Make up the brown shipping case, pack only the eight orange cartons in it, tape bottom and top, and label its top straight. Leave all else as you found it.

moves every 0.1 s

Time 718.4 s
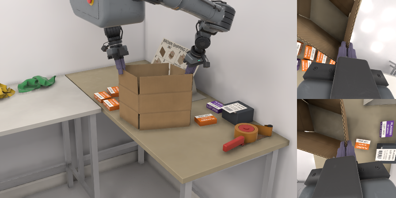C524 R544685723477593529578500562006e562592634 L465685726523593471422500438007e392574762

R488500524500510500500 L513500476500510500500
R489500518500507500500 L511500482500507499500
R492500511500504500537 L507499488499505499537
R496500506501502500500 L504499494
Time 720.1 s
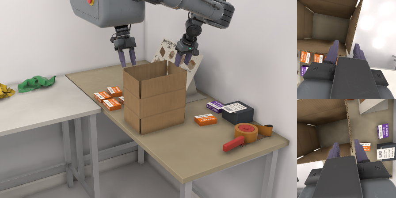C524 R534672727480592533585500552043e563590635 L475672723520592467415500448045e395576763

R463495464502500501540 L536493532497500498540
R463494465502500502540 L537494535498500499540
R464494466502500502533 L537494535497500499527
R466494467502499502500e507509477 L534494532497500498500
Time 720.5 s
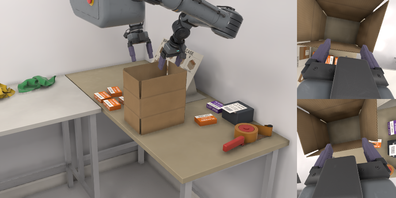C524 R518669711478591537586499552092e568595622 L491669738522590463415500448093e403586764

R478497480e504504487 L520496520
R493499494501500501500e501501496
hold
hold
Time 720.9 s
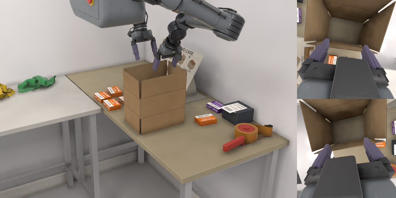C524 R515669707477590538586500552093e569596619 L494668741523590462415500448093e407589764

hold
hold
hold
R498502503500499500500 L499502499500499500500
R496507506500498500500 L499507497
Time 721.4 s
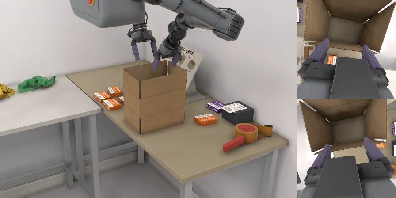C524 R514669709477590538585500553093e569596619 L494669741523590463415500447093e407589764

R494517508 L502517493500499500500
R493525510 L506525489
R493526510 L506526489
R496522507 L505522493
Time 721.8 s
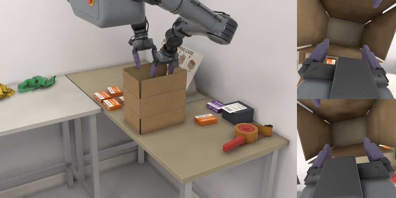C524 R511680713477590537584500554093e564601623 L496679737524590463415500447093e409595762

R501513499 L501513500
R506505491 L496506506
R508502487 L493502512
R508502486 L491501514
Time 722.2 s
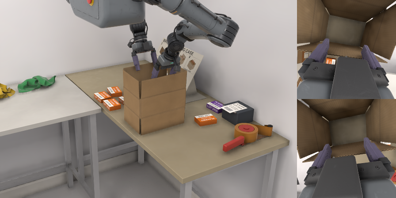C524 R514682709477590537584500554093e565602620 L494682740524590463415500447093e409596761

R508503487 L490502515
R509504486 L490504515
R508505487 L491505514
R507506489 L493505512
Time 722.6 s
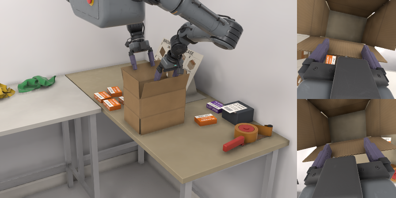C524 R517683704476590538584500553093e567603614 L491684746524590463415500447093e407594762

Re503497497 L495503507
L498501502
R498500503 L502498497
R495497508 L505496492
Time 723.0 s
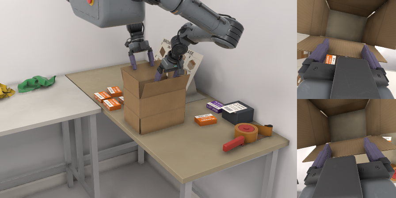C524 R517683704477590537585500553093e568602614 L491683745524590463415500447093e407593762

R493497511 L506496489
R493497512 L507496489
R494496510 L506496489
R495493508 L505493492
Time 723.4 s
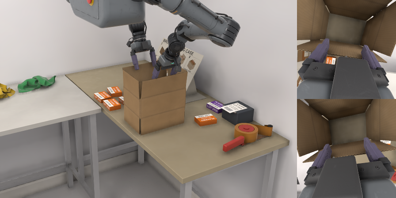C524 R514682708477590537585500553093e566602619 L493682741524590463415500447093e408595762

R500481500 L500481499
R506471496499500500500 L494472505500498500460
R514478511497500498500 L487479495499491497460
R519490529495500497500 L481492480498484493460
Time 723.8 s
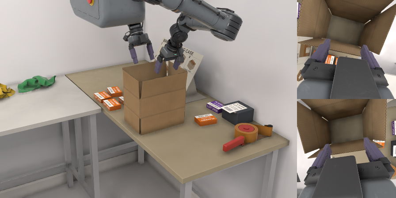C524 R518673712478591535585500553093e567597621 L490673739530589465421503439081e402587763

R519495538494500496500 L477497472497480492460
R521496538493500496500 L479496471496479491460
R522496538493500496500 L479496471496479491460
R520496535494500496500 L478496472497479491460
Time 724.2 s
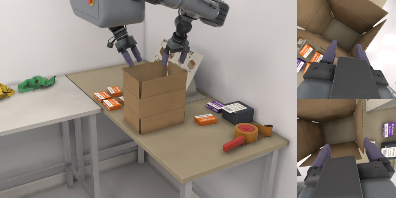C524 R527671729484595525584500554093e559589640 L480671726550582474444507417052e392565764

R512497521 L478496473497479491460
L477497473497478491460
R502501499 L476497472497478492469
L478499474497479492500
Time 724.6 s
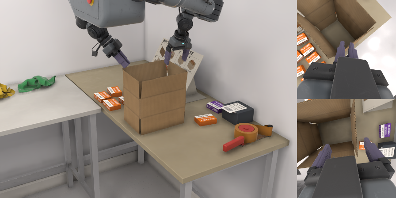C524 R529670733485596523584500554093e554586647 L471670715565575487471508405013e390563763

L487508476498478491500
L495517475497477491500
L498521474497476491500
L499521475498476491500
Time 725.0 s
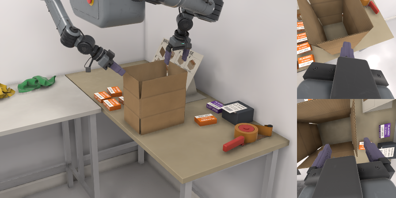C524 R529670733485596524585500553093e554586646 L468677703576564512512505401000e377587745

L498521474497477491500
L498519476497479491500e489543438
Re500496502 L499511486499487495500e496526462
L500504496500495499500
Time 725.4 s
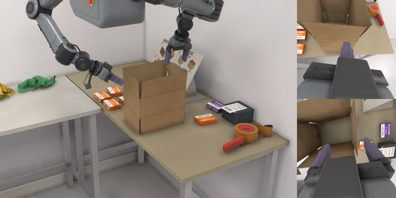C524 R529670732485596523585500553093e554586647 L467683694577557529535500407000e371605721

L500500502500499500500
hold
hold
L501500499
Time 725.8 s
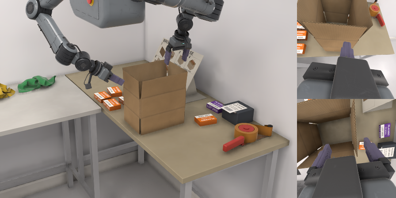C524 R529670733485596524585500553093e554586647 L467683694576557530536500407000e371605720

R499502501500499500500 L504500500500499500500
R498511500 L515499507
R498520499 L524498515
R499524499 L517498512
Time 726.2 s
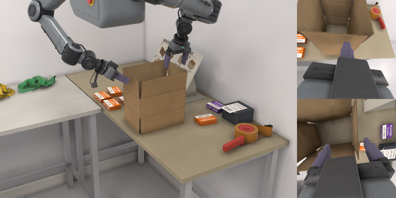C524 R528676733485596523584500554093e553588647 L474683698576557531537500407000e373607720

R498523499 L505499504
R494515496 L503499502
R492504495 L507498504
R492500494 L511499507
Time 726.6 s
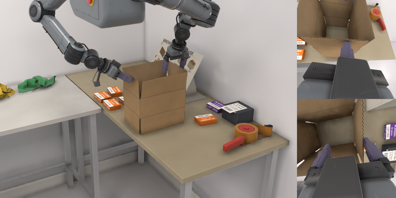C524 R526681731485596524584500554093e551592646 L476682700576557531537500407000e374608722

R489500493 L513501508
R487501492 L516504510
R485502491 L518508512
R483504490e502502497 L518513512
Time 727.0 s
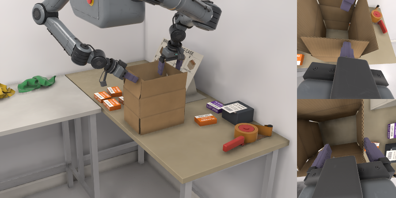C524 R521682728485596524584500554094e552594644 L483684704576557530537500407000e377610723

R482506489e501503497 L517518511
R483510488e499508496 L512519509
R483513489 L507518506
R484517489 L504518504
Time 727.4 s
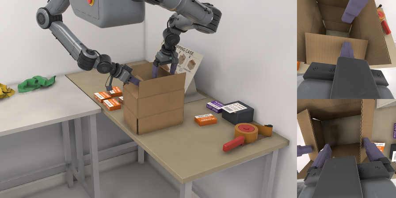C524 R513686723486596524584499554094e552596642 L489691708576557530537500407000e381615723

R486519490 L504517503
R488521491 L502516502
R490521494 L501515502
R493521495 L501513501
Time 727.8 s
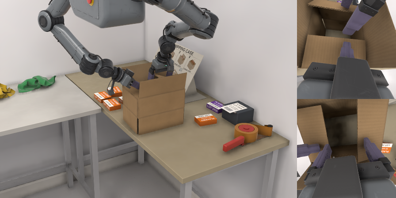C524 R509694720486596524584499554093e550601641 L491697709576557531537500407000e384617721

R495520497 L501510500
R497518498
R498513499499500500500 L495502499
R499508499 L477495497
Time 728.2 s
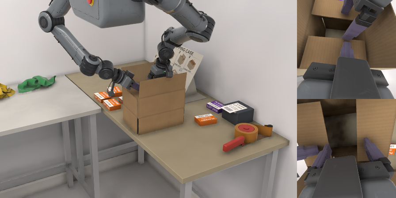C524 R508700720486596523584499554093e547604641 L490698709576557531537500407000e384618721

L459487495e481477510
L451483494e479472512
L453483496
L460486501500503501500
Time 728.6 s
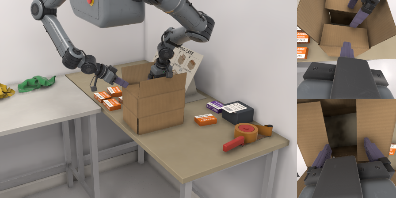C524 R508701720486596523584499554094e546604641 L471692707576558530537500407000e375606726

L470489506500507502500
L480492509501511503500
L487495510501515504500
L491496513501517504500
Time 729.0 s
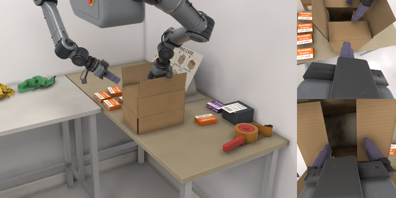C524 R508701719486596523584499554094e546604641 L461688710577561518521502402000e375593739

L492496515501517504500
L493496515500517505500
L492497515500517505500
L491497516501517505500
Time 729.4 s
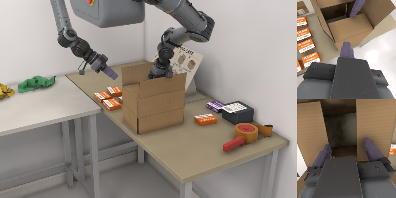C524 R508701719486596523584499554094e546604641 L457686718574567496491504400000e381578753

L491497515501517505500
L491496515500517505500
L491497516500517505500
L492497516501517505500
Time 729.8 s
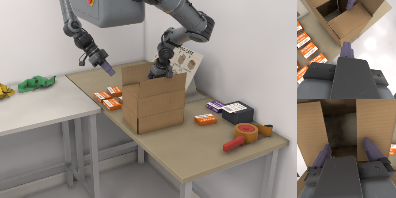C524 R508701719486596523584499554094e546604641 L453685725565573478466503406000e388565761

L493497515501517505500
L495497515501517505500
L498498515500517505500
L507498519500512504500
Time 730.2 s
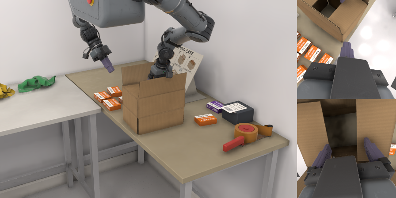C524 R508701719486596523584499554094e546604641 L451684731554577465445501417000e393557765

L517498525500507502500
L529500527
L539502527
L543502526
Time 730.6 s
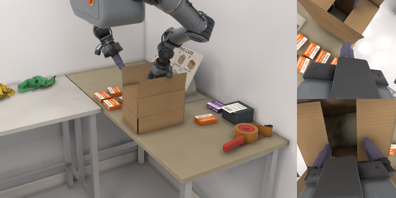C524 R508701719486596523584499554094e546604641 L466684745550577462440500420000e392562764

L542502523
L533500509
L524498493
L519497482
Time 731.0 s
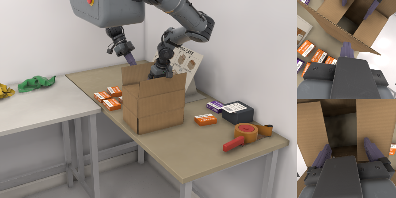C524 R508701719486596523584499554094e546604641 L480683747550578462440500420000e392575762

L517497475
L517503472
L518510471
L515516474
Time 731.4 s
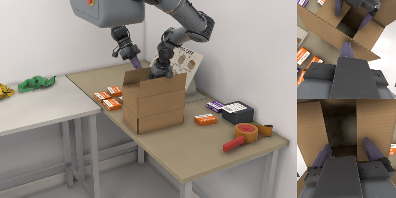C524 R508701719486596523584499554094e546604641 L486684736550578462440500420000e392583760

L512521480
L508522486
L505521491
L502519496
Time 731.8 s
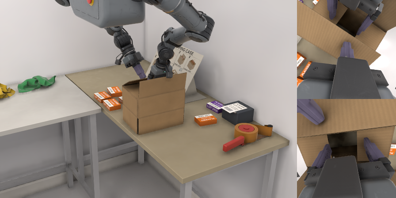C524 R508701720486596523584499554094e546604641 L491692729550577461439499420000e395594756

L501518498
L501516499
L500514500
L500512501
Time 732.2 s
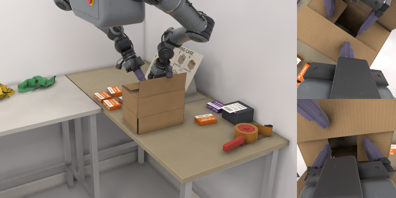C524 R508701720486596523584499554094e546604641 L492698728550577461440499420000e396598754

L499509501
L499507502
hold
hold
R500478499500500501460
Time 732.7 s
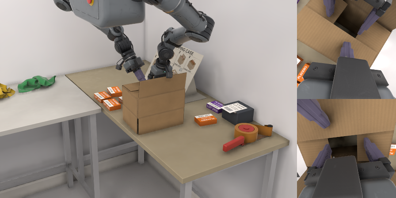C524 R508700719485596523584500554093e546604641 L491698728551577461439499420000e396599753

R500454498500500501460
R502445499500500500460e520477500
R502448498e518477500
R505458493503500502500e522486487
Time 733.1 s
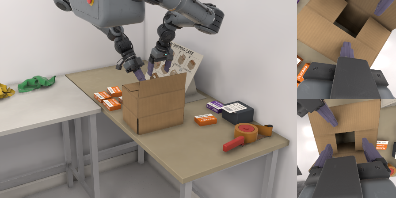C524 R508677719485596524584500554078e555596640 L491698728550577461439499420000e396599753

R507470486507499505460e528496471
R510484479511498508460
R512493476514498510460
R513496474515498511460
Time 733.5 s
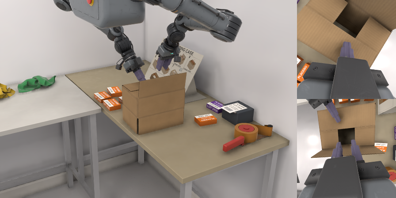C524 R513671709472587540583501556020e567598621 L491698728550577461440499420000e396599753

R513497473516498511472
R513498472516498511500
R513499472516498510500
R512503475515498509500
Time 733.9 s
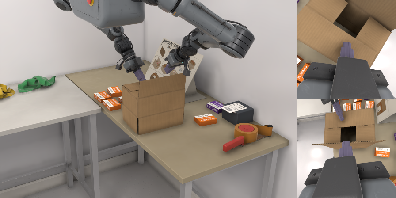C524 R518670697458570558581500559000e572603591 L491698728550577461440499420000e396599753

R510511479512498508500e495505460
R506529488507499505500e492510482
R502542496e489516501
R495528506e491513511
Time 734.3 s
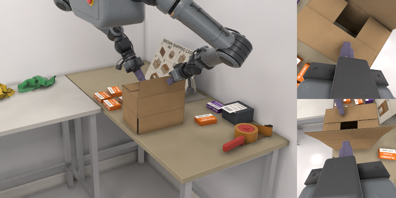C524 R520683693453562563580500560000e569608582 L491698728551577461440499420000e396599753

R491506515
R487498523
R483499526
R483504528
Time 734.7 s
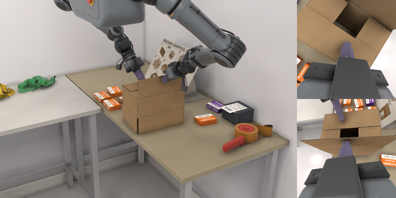C524 R513683703453562563580500560000e566611591 L491698728550577461439499420000e396599753

R483510528
R486515523
R489518516
R493519509
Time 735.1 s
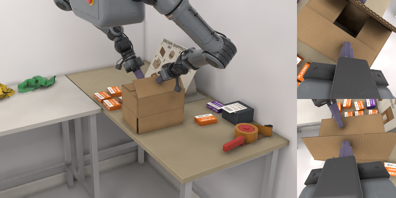C524 R508689713453561564580499560000e560616601 L491698729550577462440500420000e396599753

R496520504499500500500
R497520501
R498519499e495503508
R499516498
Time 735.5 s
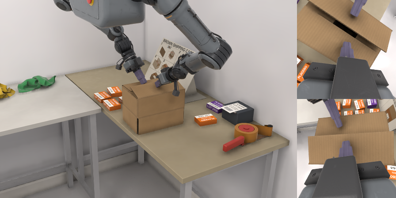C524 R507694715453561564580499560000e557618605 L491698728550577461439499420000e396599753

R499513498 L500506501
L499502501
R500502496 L499497502
R502496495 L498492503
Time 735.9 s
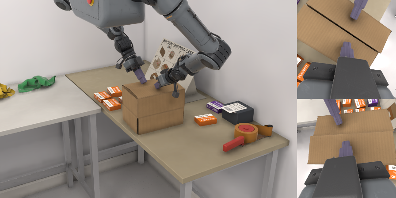C524 R506695715453561563580500560000e557618606 L491696728550577462440499420000e396598754

R504493494 L497490505
R505493492 L495490507
R506492490 L494490509
R507491488 L492488512
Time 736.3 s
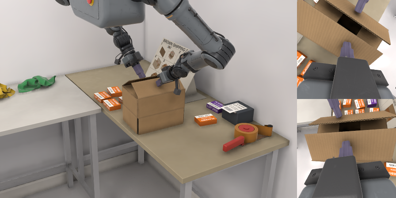C524 R508691712453561563580500560000e559617602 L489691732550578462440500420000e394593756

R510489485 L491484512500500500540
R514484478 L496471501500500500540
R519483471500499498540 L503462488500499500540
R526497472501495491540 L506471484500494500540
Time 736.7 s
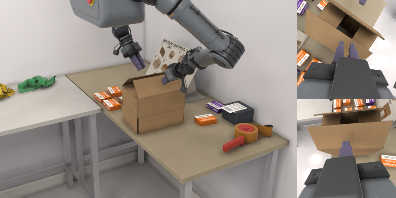C524 R516685701454563563579497561000e565612592 L489678731551578463441500419025e392581760

R530512479501490483540 L506485488500489501540
R532519483501488479540e513484500 L505494493500485501540
R533520484502488478540e511485500 L505497496500483501540
R533520483502488478535 L504499496500482501533
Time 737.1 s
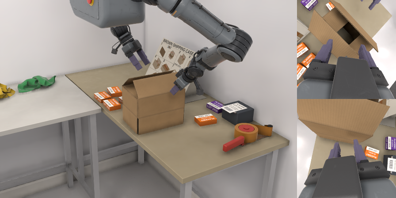C524 R530693694465574557562472574046e571606590 L491675728557579476462499407082e391578760

R533519483501489478500 L504499496500482501500
R533519483501489478500 L505500496500482501500
R533519483502488478500 L505501495500482501500
R534519483502488478500 L505501494500482502500
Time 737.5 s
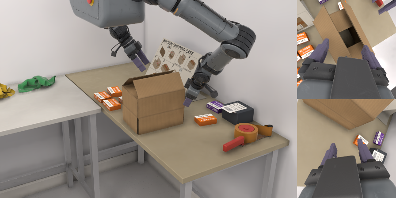C524 R545701686482582555534453581060e573602587 L493675725560580493490498401094e389583757

R533518483501489478500 L504500495500482502500
R533518484499488479500e504494500 L504500496500483501500
R533518483497487480500e504493504 L504501496501483501500
R533518483495486480500e503495506 L505500496501482501500
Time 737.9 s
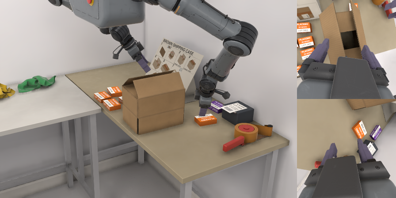C524 R560709679498586551501449586060e574600587 L495675724558581509517499401094e387592751

R532518482493486481500e503494509 L503500495500482501500
R532518482492486482500 L503500495500482501500
R533517483492486482500 L504500495500482501500e502534472
R533518482491486482500 L504500495500483501500
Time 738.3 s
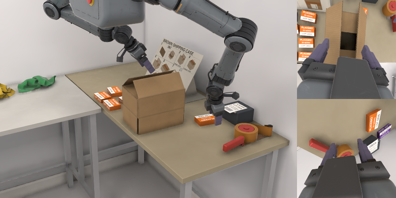C524 R575718671513590542469464588060e575598591 L497675721551582524543499410094e386606740

R532517484492486482500 L503500496501484501500e510539464
R532516483492486482500e496507503 L500501497501490501500e508528471
R532516482492486482500e493512499 L499501499500496501500
R532517484492486481500e492514499
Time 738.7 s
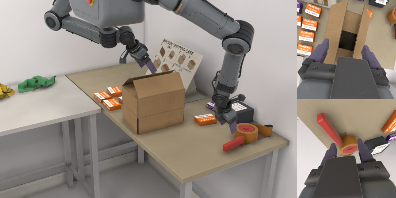C524 R590725664530588536443486581060e574600593 L497675720547583530555500416094e389617730

R531516484492487482500e490515499
R520510488495492489500e493511498
R507503496498497496500
hold
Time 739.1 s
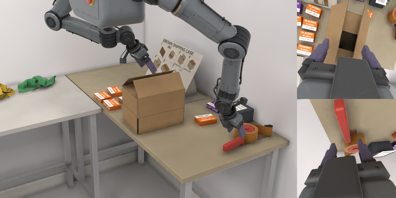C524 R597728660538586534434500575060e571605593 L497675720547583530555500416094e389617730

hold
R505511504 L498514498500503500500
R510522509 L495526497500506500490
R509526512500499500500 L495526499
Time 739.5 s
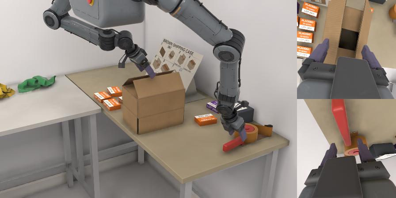C524 R599733662538586534434500575060e567609597 L496681720548583529551500414094e388615730

R510524510 L498520499500501500476
R508517505 L500516499
R505510503 L499515500500500500474
R504507503 L499515500
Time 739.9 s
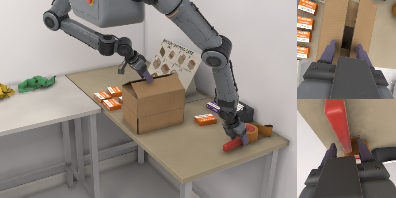C524 R603742665538586534433500574060e559616606 L496689720549583528550500414059e388617728

R503507503 L500515500500501500494
R502507502 L500516500
R503506502500500500460 L499516500500500501497
R502504501500500500460 L499517499
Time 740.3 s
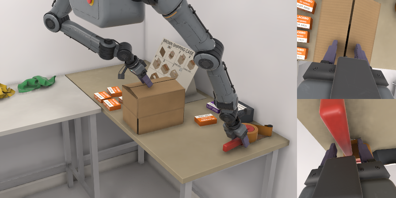C524 R604744666538586534433500574060e552620610 L496694720549583528550500413050e389618727

R500501501500500500460 L499516499
R500500499 L499516499
R501500499500500500460 L499514499
R500500499500500500469 L499512500
